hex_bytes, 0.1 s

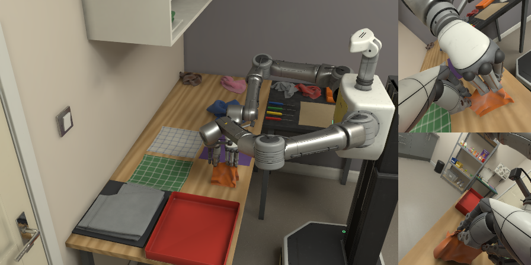R 159 1086 1479, -2 99 -13, -15 -13 -98, 0, tips 16 38 134, 25 52 135, 6 51 135, -11 52 131. L 76 1087 1492, 0 100 -9, -15 -9 -98, 0, tips 17 -40 134, 25 -54 136, 7 -54 135, -11 -52 131. Base. Camera 1195, 0 53 85, 100 0 0

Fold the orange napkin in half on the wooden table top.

7FB7998457CF7F87FBFFF8008008008008008008008008008008008008087978447C07E57FBFFF800800800800800800800800800800800800800800800
